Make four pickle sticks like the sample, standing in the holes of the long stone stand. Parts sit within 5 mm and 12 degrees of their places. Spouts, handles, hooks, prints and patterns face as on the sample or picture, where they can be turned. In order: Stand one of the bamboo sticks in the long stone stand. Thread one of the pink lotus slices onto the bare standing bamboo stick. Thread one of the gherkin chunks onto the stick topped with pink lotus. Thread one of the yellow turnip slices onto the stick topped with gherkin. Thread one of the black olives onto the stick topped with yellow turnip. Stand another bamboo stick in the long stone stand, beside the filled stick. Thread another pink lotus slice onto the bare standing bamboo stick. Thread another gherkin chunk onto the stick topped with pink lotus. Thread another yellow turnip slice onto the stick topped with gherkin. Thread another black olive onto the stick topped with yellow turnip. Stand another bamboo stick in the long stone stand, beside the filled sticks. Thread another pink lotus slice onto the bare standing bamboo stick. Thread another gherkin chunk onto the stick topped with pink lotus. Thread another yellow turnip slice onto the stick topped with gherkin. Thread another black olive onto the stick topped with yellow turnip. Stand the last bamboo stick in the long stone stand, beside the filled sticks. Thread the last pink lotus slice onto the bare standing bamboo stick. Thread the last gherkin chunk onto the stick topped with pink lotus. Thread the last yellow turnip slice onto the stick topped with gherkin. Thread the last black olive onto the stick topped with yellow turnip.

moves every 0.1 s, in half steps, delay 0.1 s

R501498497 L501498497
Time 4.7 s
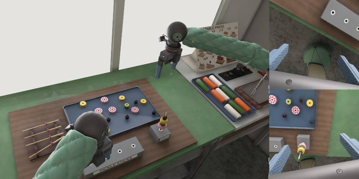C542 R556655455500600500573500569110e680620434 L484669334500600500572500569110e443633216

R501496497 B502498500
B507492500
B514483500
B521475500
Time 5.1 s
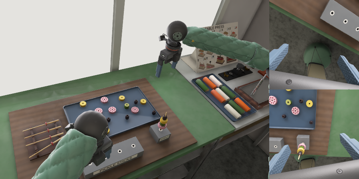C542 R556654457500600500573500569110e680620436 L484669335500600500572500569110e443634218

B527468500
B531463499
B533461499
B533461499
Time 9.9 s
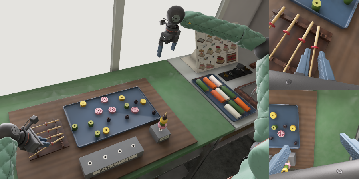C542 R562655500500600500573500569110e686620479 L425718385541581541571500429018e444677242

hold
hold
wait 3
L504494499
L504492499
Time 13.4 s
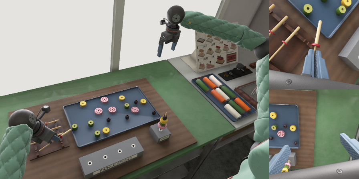C542 R562655500500600500573500569110e685621479 L439708384536589526583481448003e444670245

L560486496469476497500
L559486494471478496500
L559488494471476496500
L558486497469476497500e494474545
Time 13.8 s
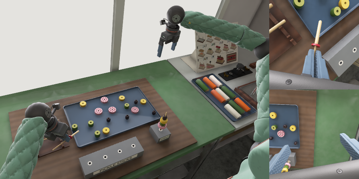C542 R562655500500600500573500569110e685621479 L452705383535593511591469471003e443665250

L558486497468476495500e495472542
L560484496468476495500
L559486494469476497500
L557486495471476496500
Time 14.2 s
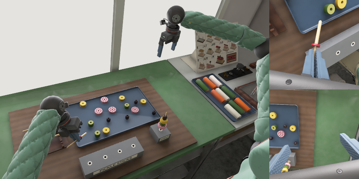C542 R562655500500600500573500569110e685620479 L462703382537593498593463492003e443660255

L559484494471476496500
L560486496471476496500
L560484496471478496500
L559484494469476494500e500480546
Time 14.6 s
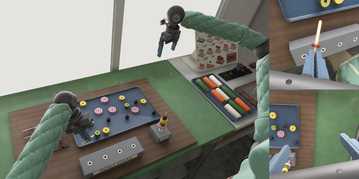C542 R562655500500600500573500569110e686620479 L476701381541590483591462519003e442656264

L559484494468476495500e501478548
L560484496469476497500e501478545
L560484496469476497500
L560482496471476496500
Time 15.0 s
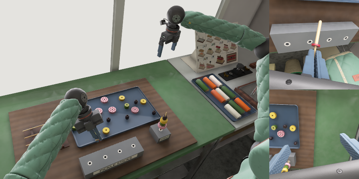C542 R562655500500600500573500569110e686620479 L488698380547584472585467542003e443650270

L560484496469476494500
L561484497471476496500
L561484497471476496500
L561482497469474497500e504484534
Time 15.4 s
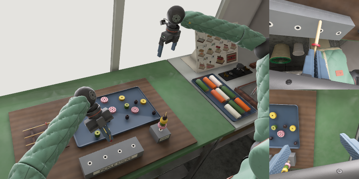C542 R562655500500600500573500569110e686620479 L498695380554576464576475560003e443648275

L560482496469474497500e505484535
L560482496471476496500e504486531
L559484498469476494500e503490529
L557484498471476496500
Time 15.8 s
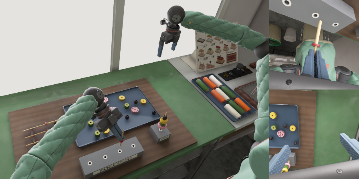C542 R562655500500600500573500569110e686620479 L512692380564565458562490578003e445643281

L547494497476480497500
L535502498483486497500
L518508498491492497500
L508508497
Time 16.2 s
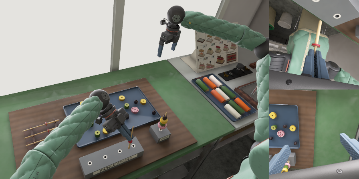C542 R562655500500600500573500569110e686620479 L519692380569558457553500585003e445643283

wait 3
L501498497
hold
L498500494
hold
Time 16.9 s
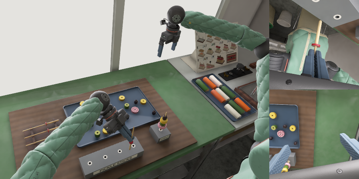C542 R562655500500600500573500569110e686620479 L520693380570558457553500585003e445644283

hold
hold
L509500513
L519500528
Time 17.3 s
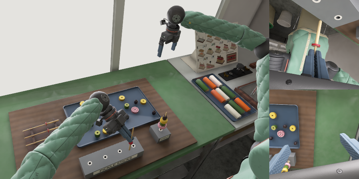C542 R562655500500600500573500569110e686620479 L520693380570558457552500585003e445644284

L525502536e506498559
L524504535e506498552
L517508525
L510512510
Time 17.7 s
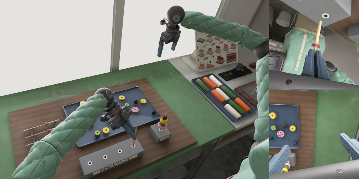C542 R562655500500600500573500569110e685620479 L524694387569558457553500585003e446643291

L504514502
L501516497
L501516497
L501516497
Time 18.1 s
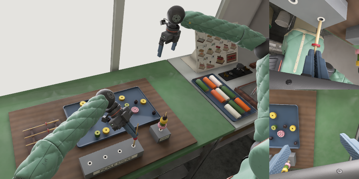C542 R562655500500600500573500569110e686620479 L525698388570557457553500585003e446645294

hold
L501508497
hold
hold
L501502497
